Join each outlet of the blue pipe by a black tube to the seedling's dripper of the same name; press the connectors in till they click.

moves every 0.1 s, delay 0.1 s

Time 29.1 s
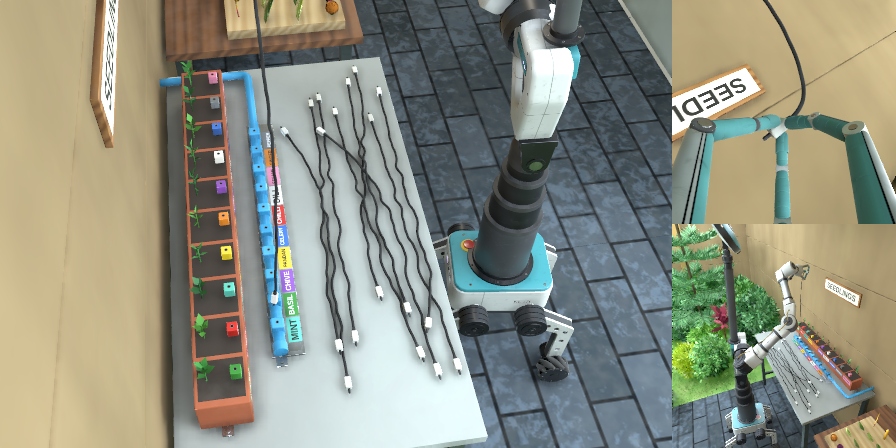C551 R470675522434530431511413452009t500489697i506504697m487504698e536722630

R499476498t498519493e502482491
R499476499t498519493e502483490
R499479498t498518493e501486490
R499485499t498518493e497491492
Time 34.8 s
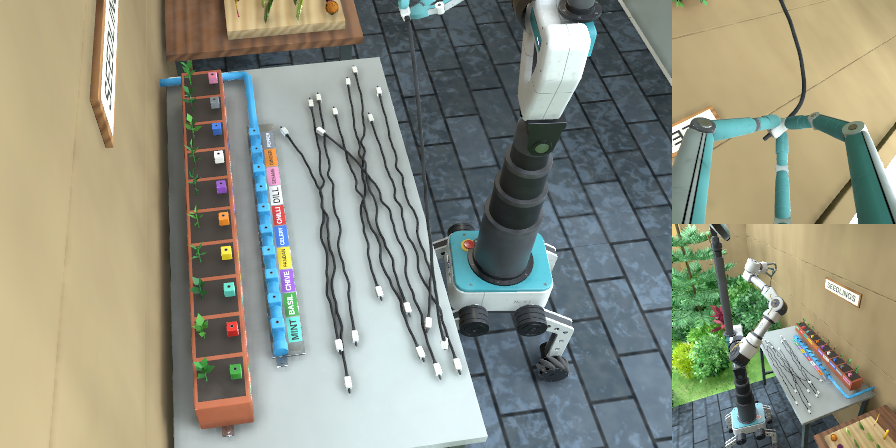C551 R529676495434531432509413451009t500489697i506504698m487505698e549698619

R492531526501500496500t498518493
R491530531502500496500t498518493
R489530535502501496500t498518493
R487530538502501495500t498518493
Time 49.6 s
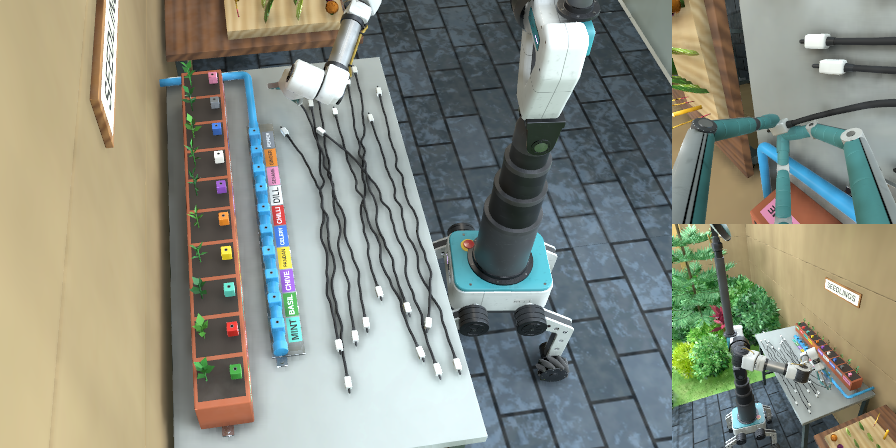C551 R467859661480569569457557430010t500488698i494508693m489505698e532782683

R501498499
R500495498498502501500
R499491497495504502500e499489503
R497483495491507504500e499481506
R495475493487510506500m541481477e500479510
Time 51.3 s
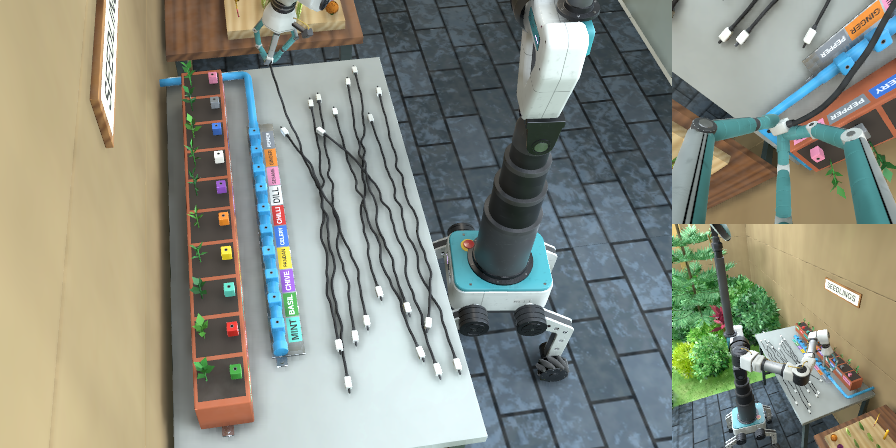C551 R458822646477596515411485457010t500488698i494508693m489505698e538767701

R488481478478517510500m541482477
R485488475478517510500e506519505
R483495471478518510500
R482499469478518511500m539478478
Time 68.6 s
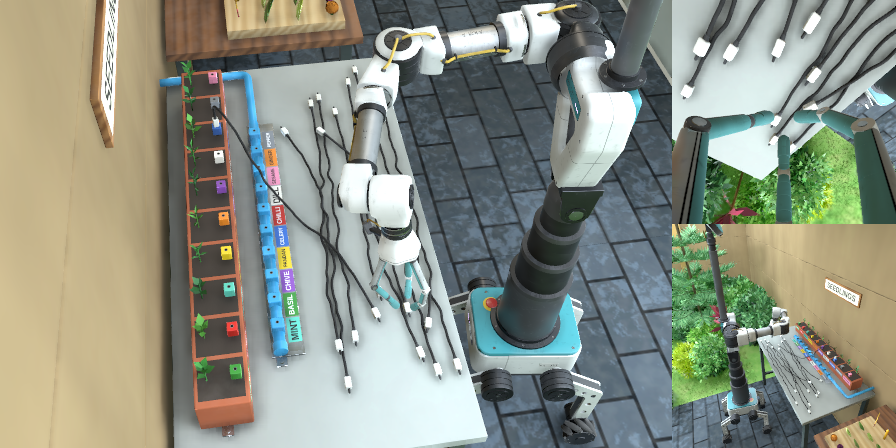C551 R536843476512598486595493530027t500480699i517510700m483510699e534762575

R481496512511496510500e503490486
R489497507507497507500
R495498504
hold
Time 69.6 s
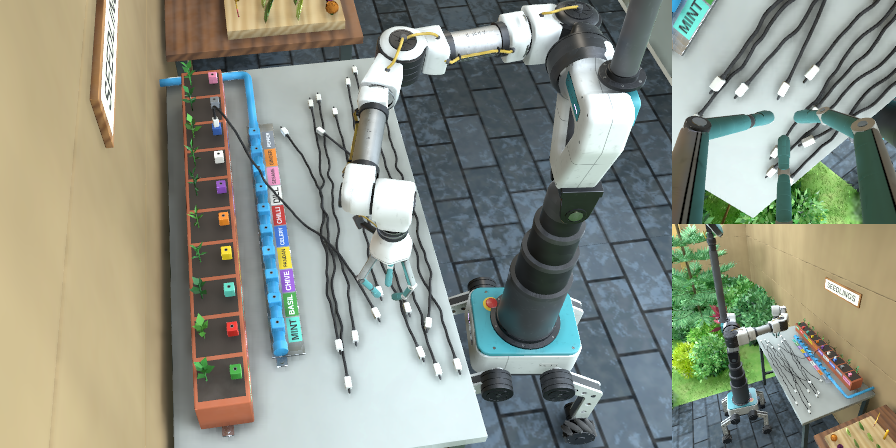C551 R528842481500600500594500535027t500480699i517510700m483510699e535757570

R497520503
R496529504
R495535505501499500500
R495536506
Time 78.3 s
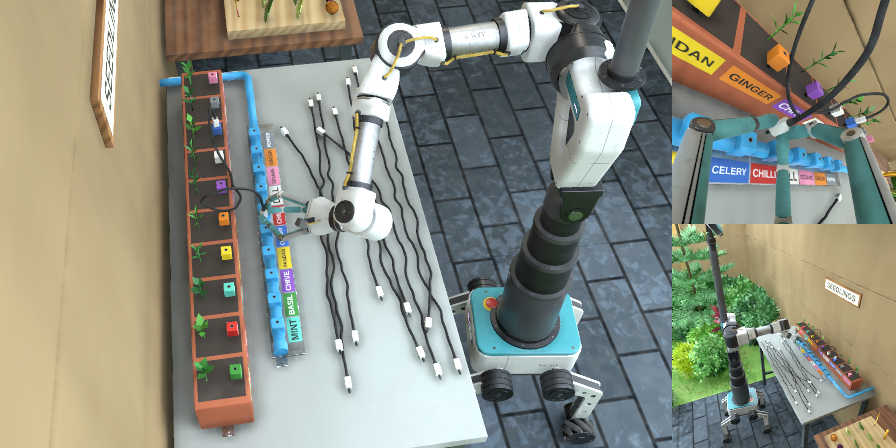C551 R459846539418539541525459588010t500487698i495507693m490504697e534759575

hold
hold
R502507500500500501500
R502514500
R502517500500500502500
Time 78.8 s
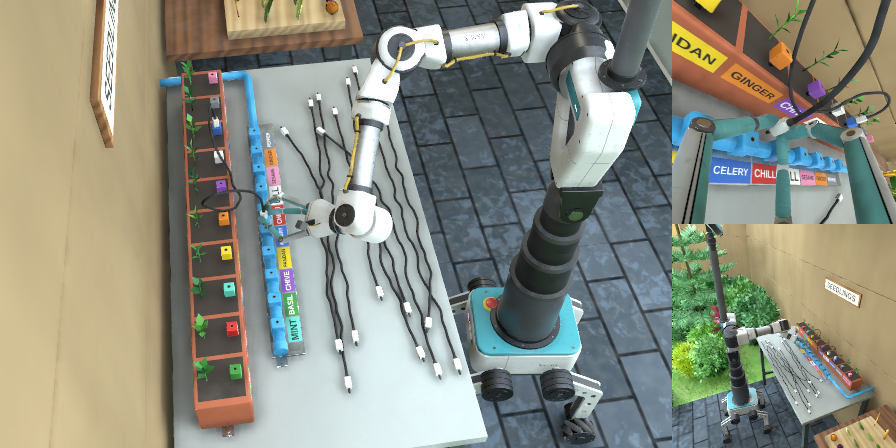C551 R459847539418538542525459588010t500487698i495507693m490504697e534760575

R501513499500500501500t499529488m540480477
R501509499
R501507499
R502507500
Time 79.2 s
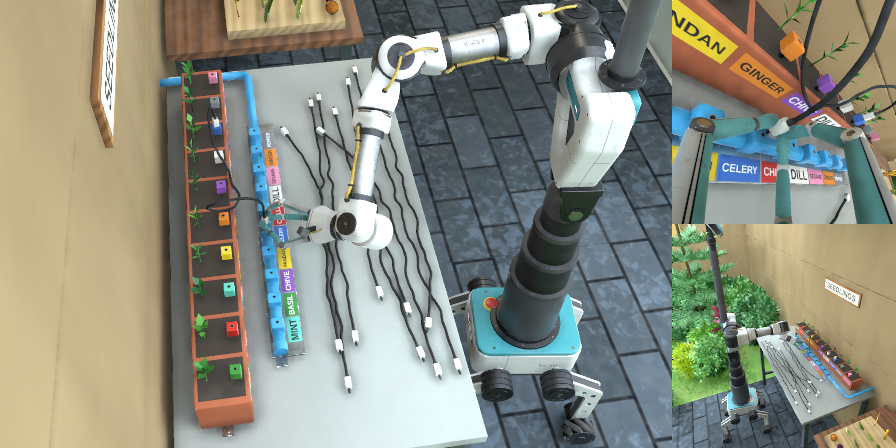C551 R460853539417537542526460588010t500487698i495507693m490504697e534764573

R501507500
R501507499
R501508499
hold
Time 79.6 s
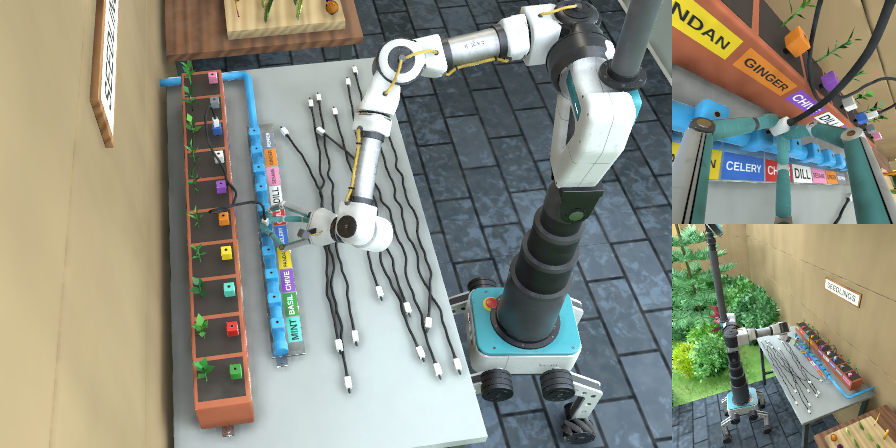C551 R460855539417537542526460588009t500487698i495507693m490505697e535766573

Rt500530487m537479478
hold
Rt500529488m538479477
hold
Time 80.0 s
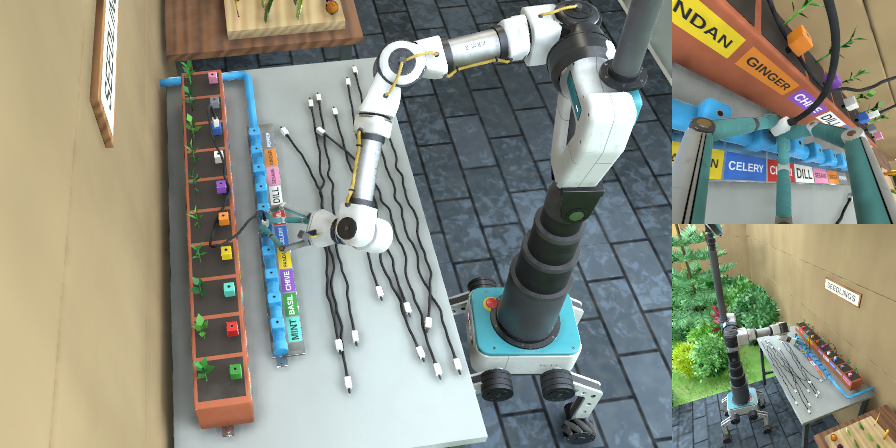C551 R460855539417537542526460588009t500487698i495508693m490505697e535767572

hold
Rt500530488m537479479
Rt500531487i476476483m539478477
R501506500500500500500t500543478i463468468m554470459
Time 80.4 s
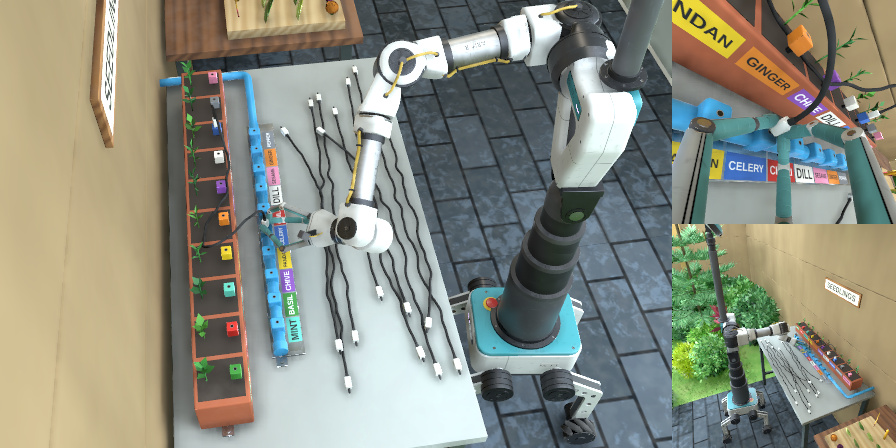C551 R460855539417537542526460588009t500487698i495508693m490505697e535767572

R502508500499500502500t500545477i461467466m556469457
R502511500
R502512500t500545476i461467466m555469459
R502514500
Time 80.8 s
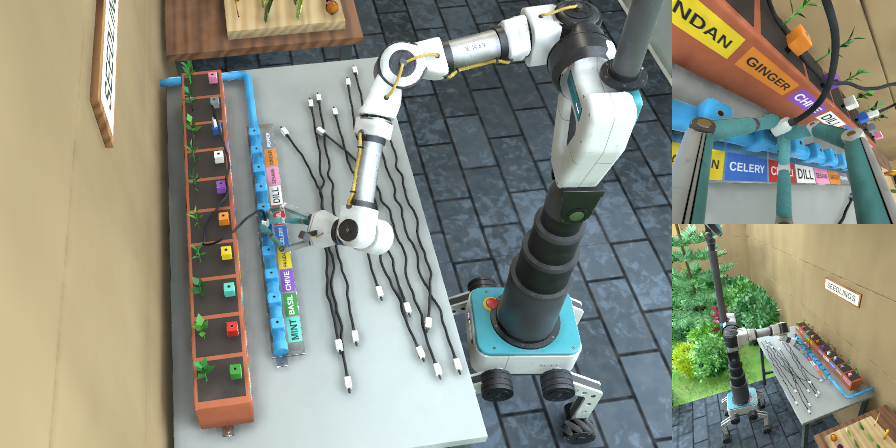C551 R460856539416535542527461588009t500488697i495508693m491506697e535768572

R502515500t500546474
R502517501
R502515501
R502516501i461465465m554467459
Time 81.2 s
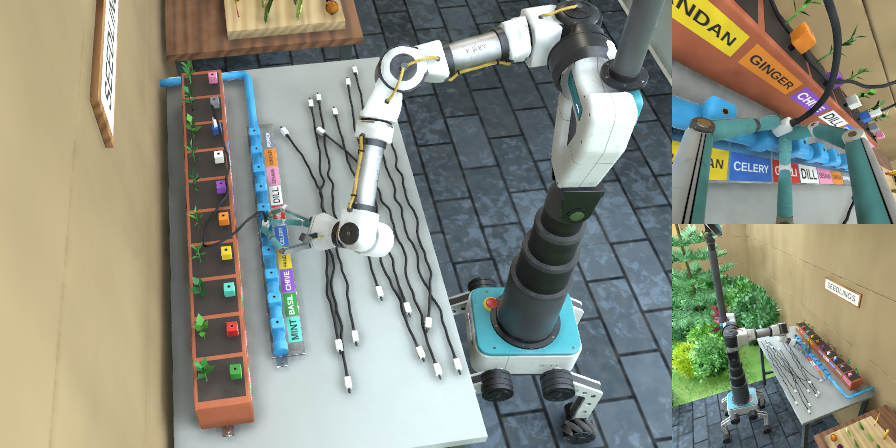C551 R460857539416534542528461588009t500489696i495510693m491507697e535769571

hold
hold
Rt500544476
hold
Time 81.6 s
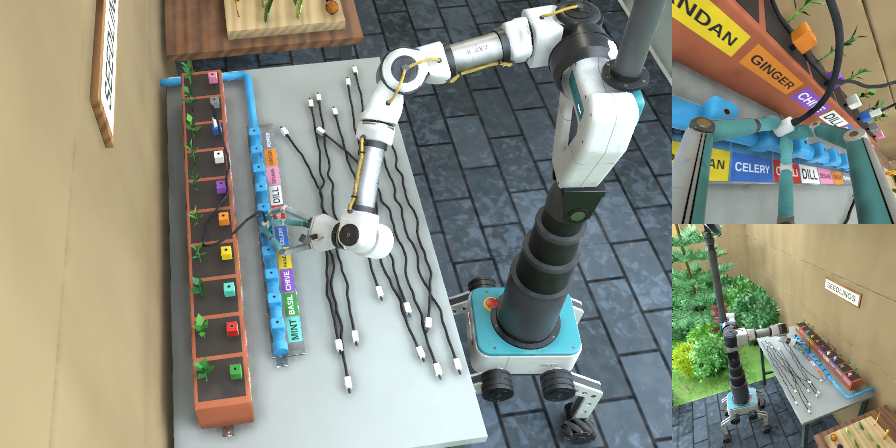C551 R460858539416534542528461588009t500490696i496511693m492508697e535770571

R502514502i460464466m552466460
R502509501t500539480i465467471m548469466
R501501500t500536483i468469475m544471470
R500498500t500534484i471470477m542472472
R501496499t500532485i473472479m541474474
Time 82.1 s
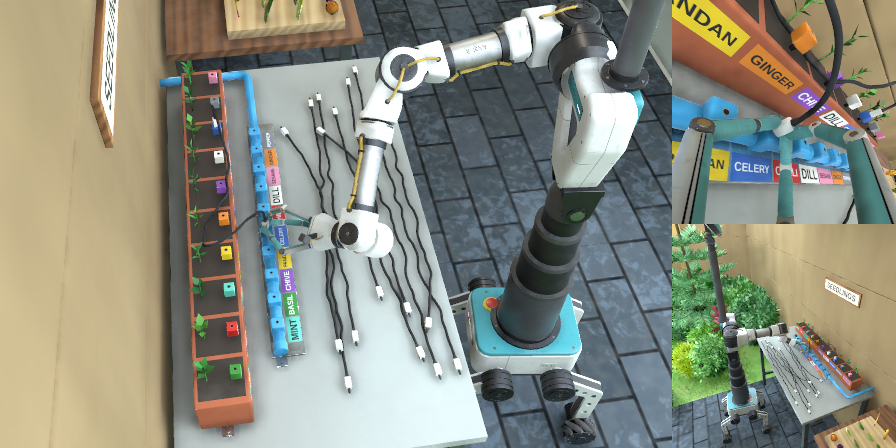C551 R460857539416535542528461588009t500490696i495510693m491507697e535769571

R501496499t500532486i475473481m540475475
Rt500531486i476473482m540476476
Ri477474482m539477476
Rt500531486i477474483m539478477
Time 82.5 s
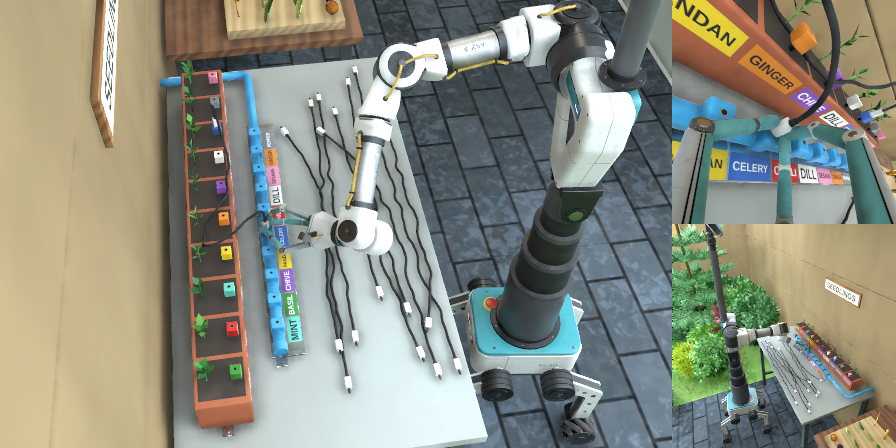C551 R460857539416536541527461588010t500489696i495509693m490506697e535768572

hold
Rt500528488i478481485m536480480
Rt500513495i491489494m517491493
Rt500499500i501500500m500500501
Rt500499500i501500500m499500500
Rt500499500i502500500m500500499
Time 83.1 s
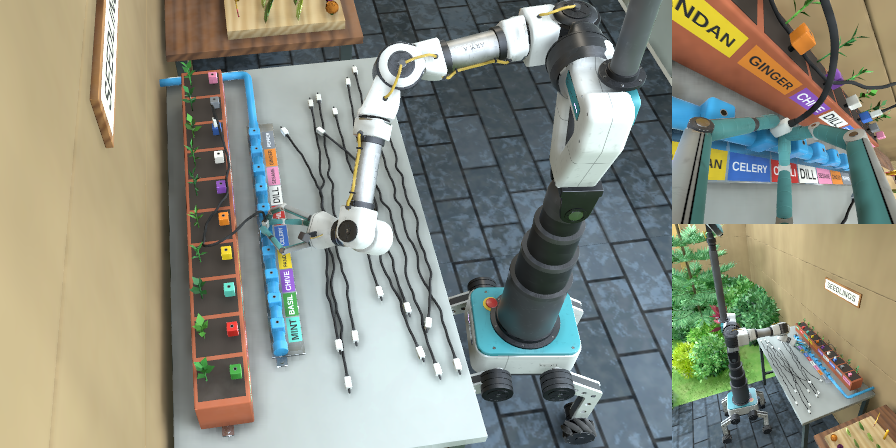C551 R460856539416536541527461588014t500487697i495511693m488507699e535768572

Rt500499500i502500500m500500499
Rt500497500i504500500m499501499
Rt500492501i516503504m495503500
R501500499t500492502i521505506m494503501
Ri523504506
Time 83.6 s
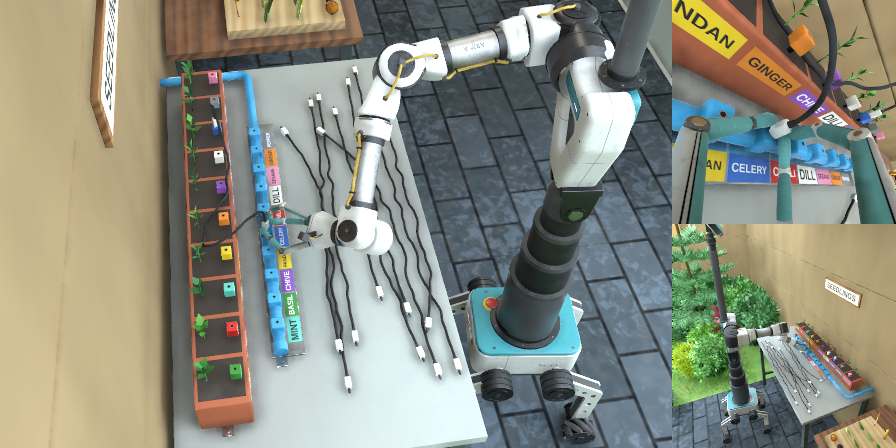C551 R459856539416536541527461588020t500482697i500514694m485509698e535768572

Ri517497503m496502501
R501500500495502503500t500499501i505495501m495501502
R502499500489505506500i498496500m495501502
R503499500483507509500m494501501
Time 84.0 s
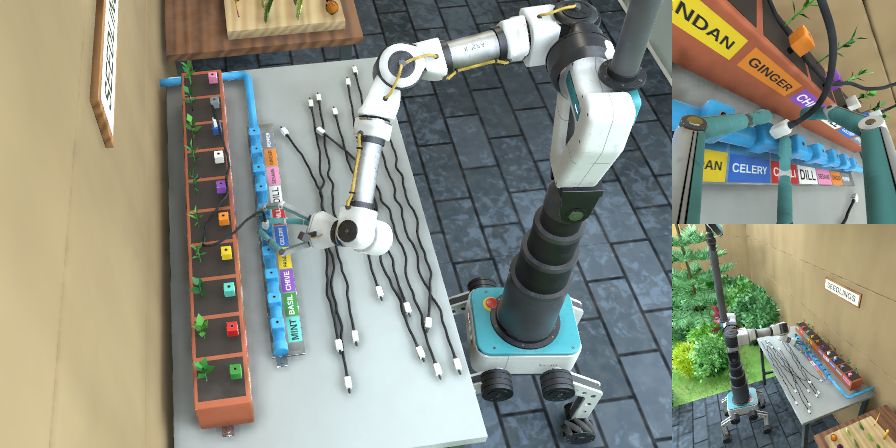C551 R459856539416536541527461588035t500477699i524514700m483511699e535768572

R503500500481508510500m493500501
R505499499485506508500
R508497497t500501500i498499500m494497502
R514492493497501501500t500503499i496498499m499495500
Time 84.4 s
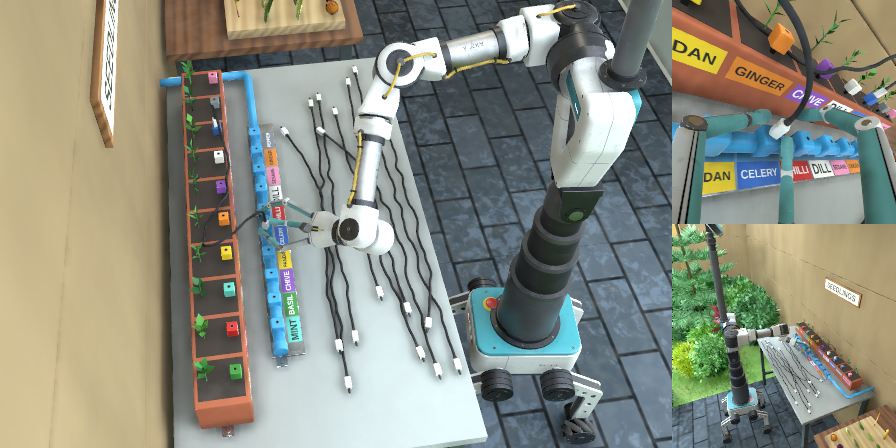C551 R460856539416535542538484591033t500476700i521512700m484514699e535769574

R521487488t500513496i484491494m513488495
R527478484498500497500t500524491i470483487m530480486
R531471484496501494500t500497502i504502502m497502502
R533463483494501489500t500488505i513508506
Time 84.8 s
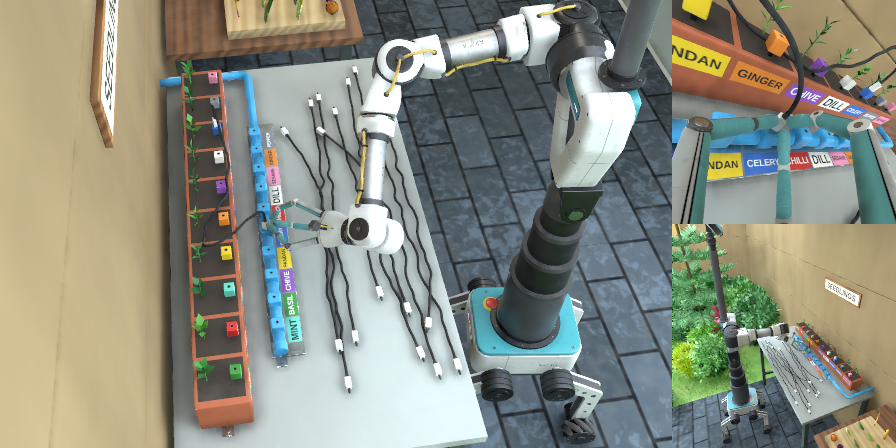C551 R466852536416537541539487591000t500492695i504502694m496502694e534766574

R535456482493500485500
R533447483492500483500m496503501
R531439485491500482500
R525434487491501482500
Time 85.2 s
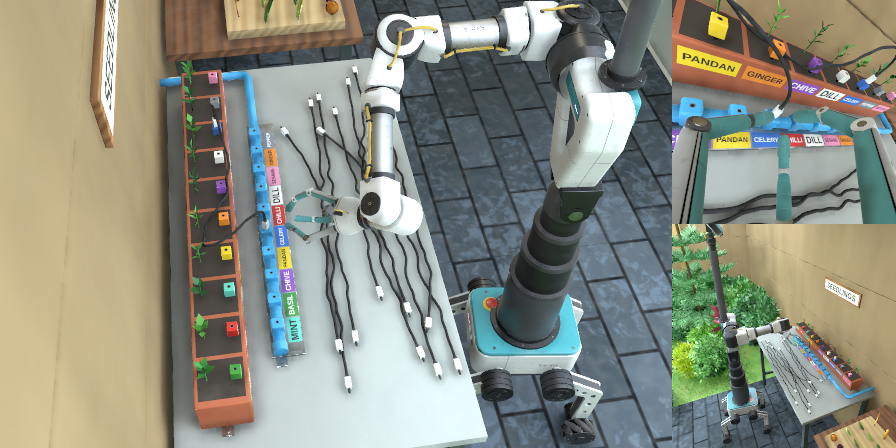C551 R478838530424553537537488592027t500480700i517509700m483510700e533754579

R521431489491500482500
R515440492493500485500
R511454494495500488500
R507473496497500493500
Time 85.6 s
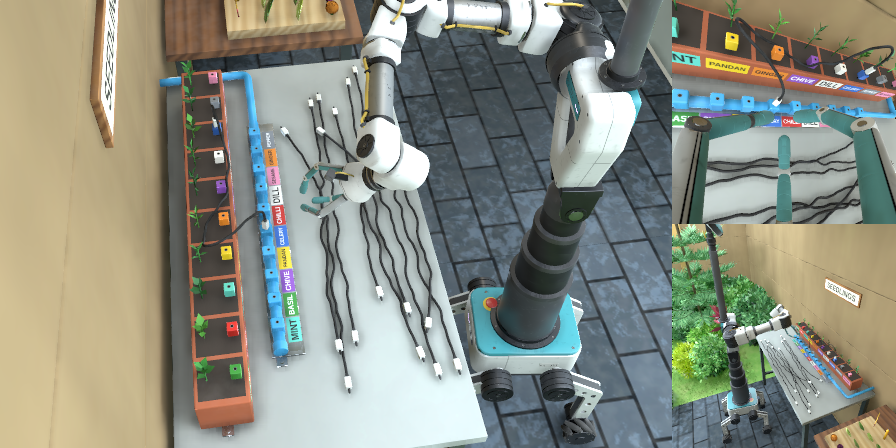C551 R487817526437571531535491593027t500480700i517509700m483510700e534740589

R503487497
hold
R501499499
hold
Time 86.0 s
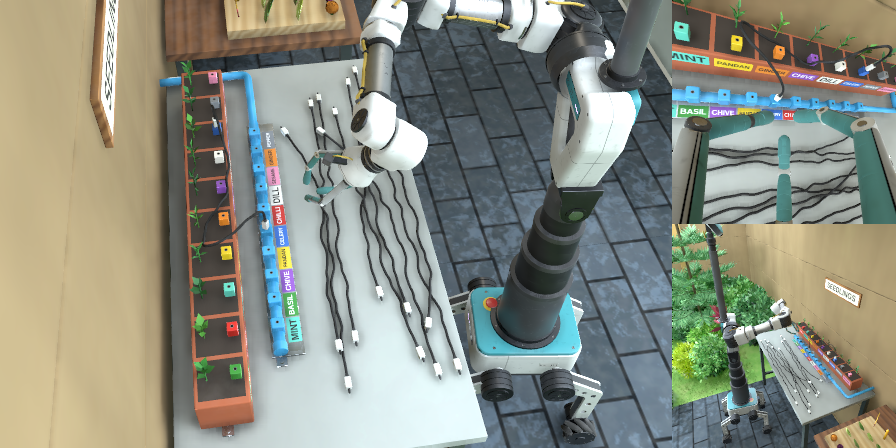C551 R489810525442576529534491594027t500480700i517509700m483510700e535737591

hold
R502501498499501500500
R507506493497503499500
R515515485492507497500
R525525475487512496500
R534533467482517494500
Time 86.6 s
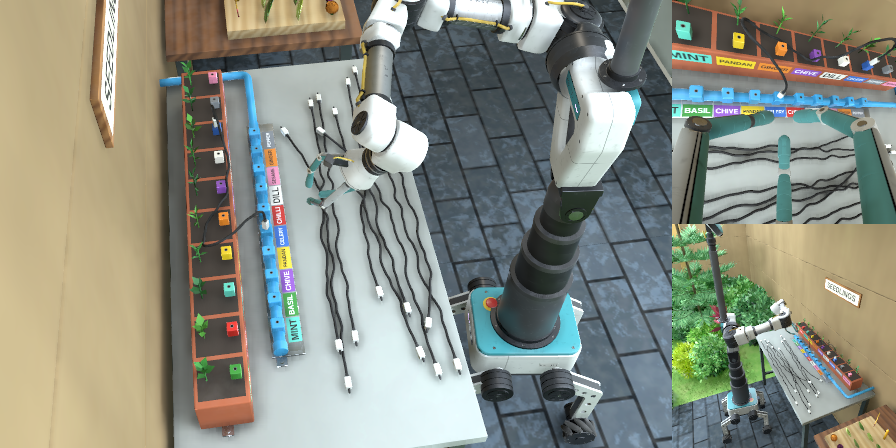C551 R490811524443577528536493593027t500480700i517509700m483510700e535739590

R544539460478522491500e495543482
R553541455476527488500e496553482
R560540453476531486500e499557479
R564536453477533485500e502557479
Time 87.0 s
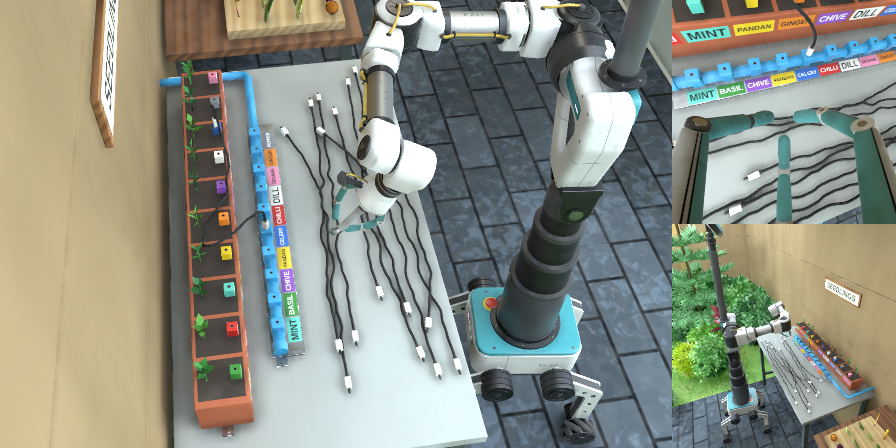C551 R506826509458589519559511580027t500480700i517509700m483510700e533752584

R564530455480534484500e505553480
R562524459483533483500e508551481
R555518464487531483500e510547482
R547513470490526485500
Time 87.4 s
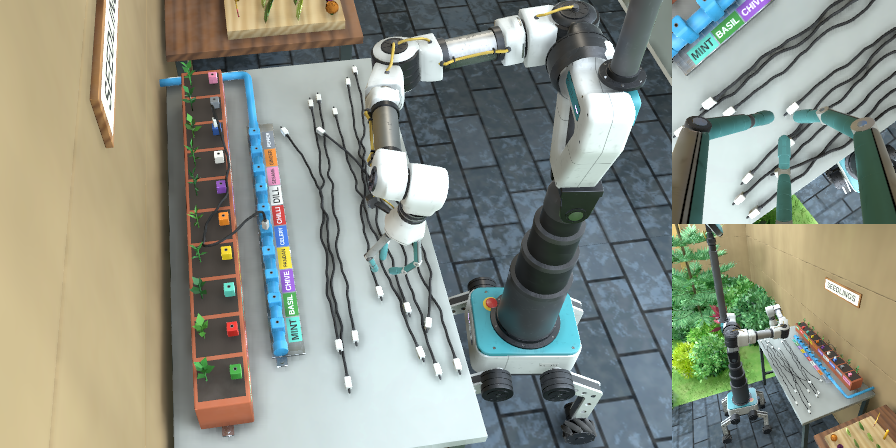C551 R530838493482598508588513546027t500480700i517509700m483510700e534771576

R536508478493520488500
R523504486496513492500
R511501493
hold
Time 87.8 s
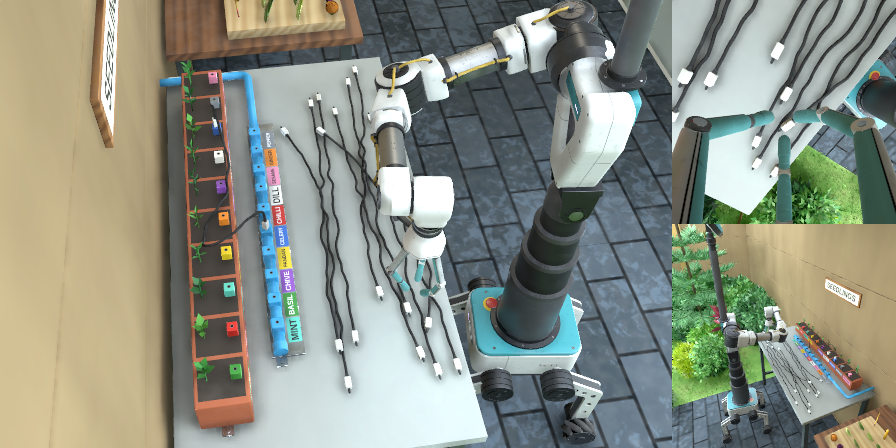C551 R544842484499600501598501520027t500480700i517509700m483510700e537782571

R502500499
hold
hold
R500511498t500502500i497499500m503498500
R500522497500499500500t500505500i495498500m505497500
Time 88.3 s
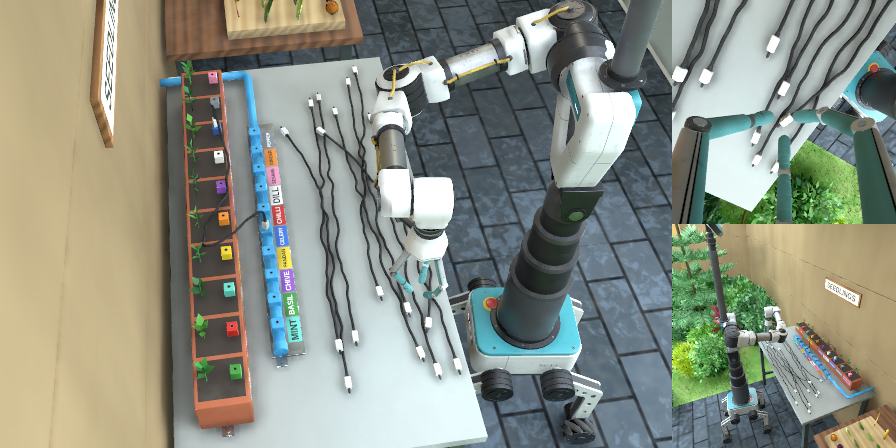C551 R546842483500600500598500518027t500480700i517509700m483510700e538783571

R500534496500498500500t500505500i495497500m505497500
R500539495t500505500i495497500m505497500
R501542494500498500500t500505500i496498500m504497500
R500541494t500505498i494496497m507496497
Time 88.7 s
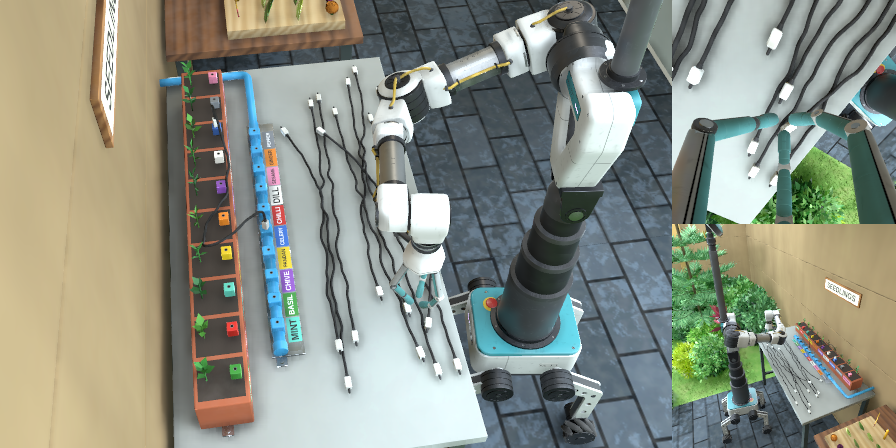C551 R545852482500600500598500520014t500486700i511506700m489507700e539787571

R501535495t500515494i481489491m519489491
R500529498499499501500t500500501i500500501m499500501
R501521499m496503502
R500516500t500493502i507505502m493505502
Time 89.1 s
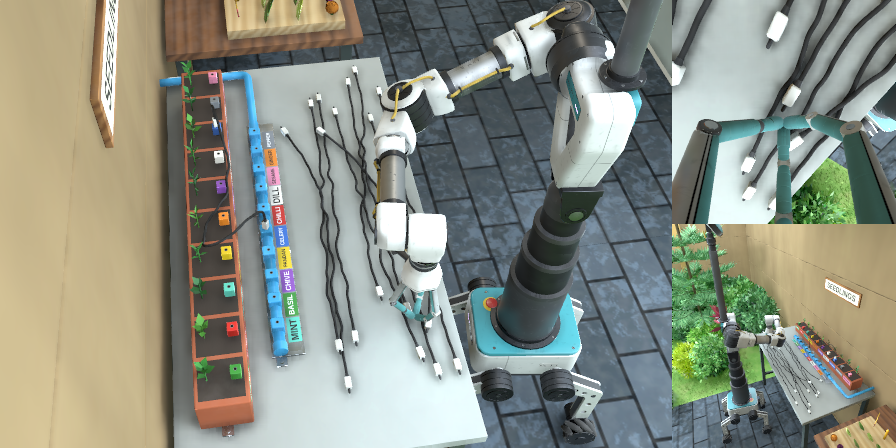C551 R545866481500600500598500521002t500492699i506503699m494503699e541793570

R500510499500500500500t500490500i510506500m490506500
Rt500489500i511506500m489506500
Rt500489500
Rt500490501
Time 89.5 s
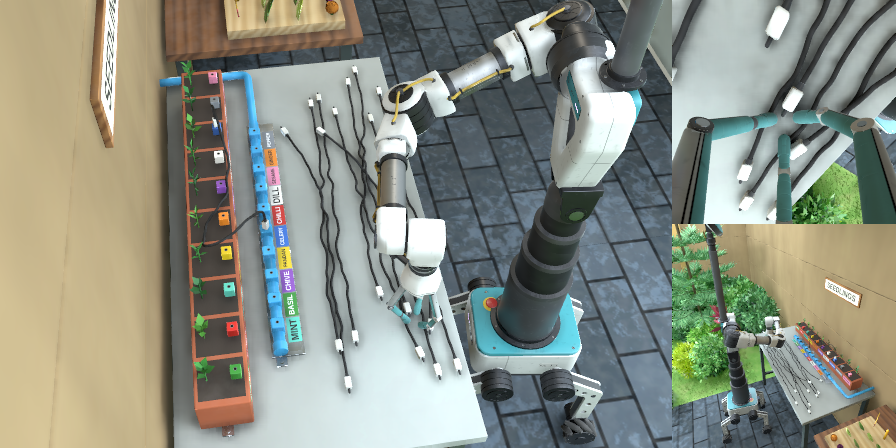C551 R545869481500600500598500521026t500483699i518510700m483510699e542795570

Rt500492501
Rt500493502
hold
R499501499
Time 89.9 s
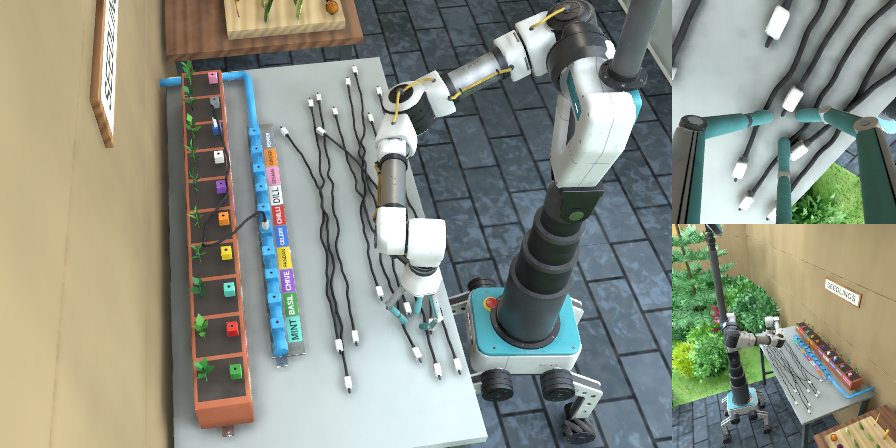C551 R545869481500600500598500521032t500477699i520511700m481511699e542795570

R498501499
hold
R498501499t500495502
hold
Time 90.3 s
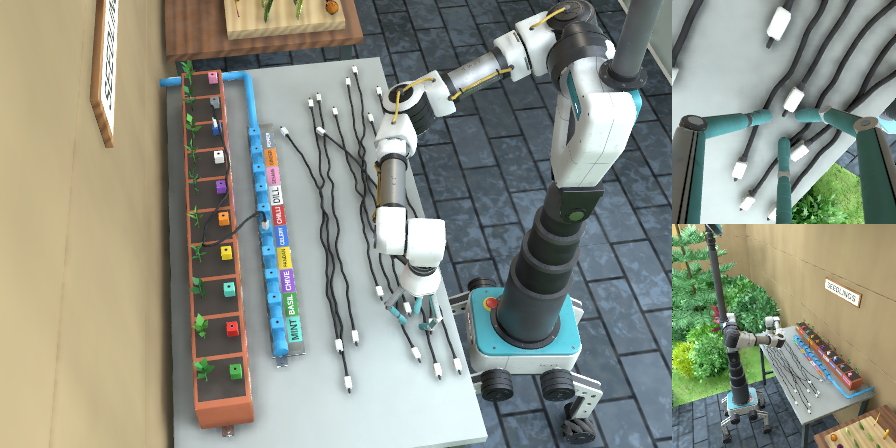C551 R545869481500600500598500521033t500477699i520511700m480511699e542795570

R498501502
R498501505
R497501511
R496501515
R496501518t500498501e498505518
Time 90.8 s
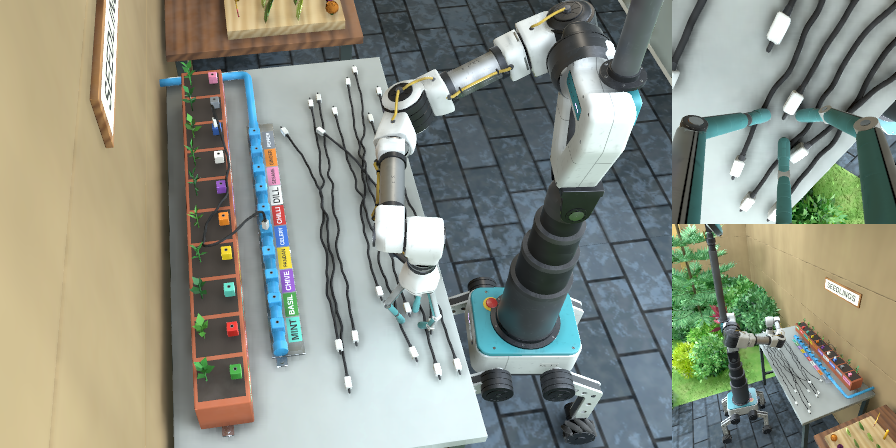C551 R544869482500600499598500522034t500475700i520511700m480511699e541795572

R496501518
R498502513t500501500
R499503508
R500503503t500501500
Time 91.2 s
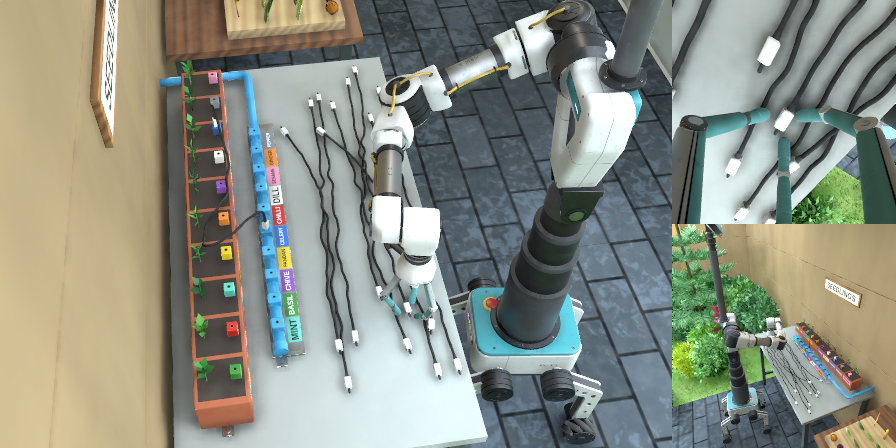C551 R542869487500600499598501522034t500474701i520511700m480511699e541796577

Rt500501500
hold
Rt500501499
Rt500502499
Ri501500500
R501500500
R501498500
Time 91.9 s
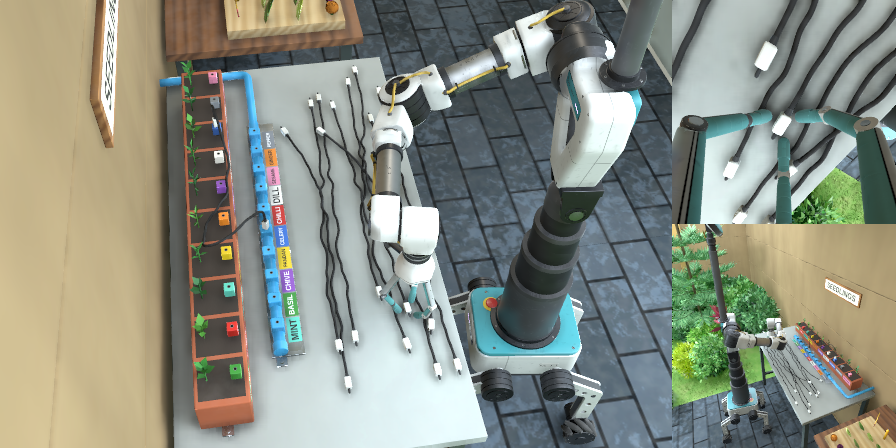C551 R542869488500600500598500521032t500477699i519511699m480511699e541796578

Ri502501501
R500498501t500502500i499499500m502499500
R501500501t500504500i496498500m504498500
Rt500504500
Rt500504500i496498500m504498500
